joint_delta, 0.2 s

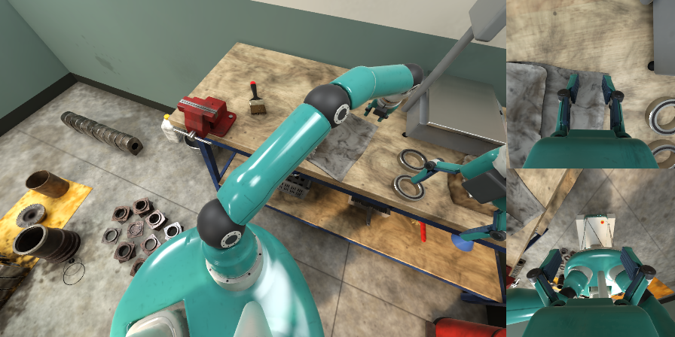R joints -43 37 63 -14 94 44, 436 54 263, 0 0 -100, 0 -100 0, 96. L joints 11 52 48 -35 55 34, 708 410 61, 36 25 -90, 56 -83 -1, 40. Torso joints 535. Camera 86 62 595, 18 47 -86, 93 -36 0

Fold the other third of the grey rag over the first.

R500501499500500500500 L495515525496459499500
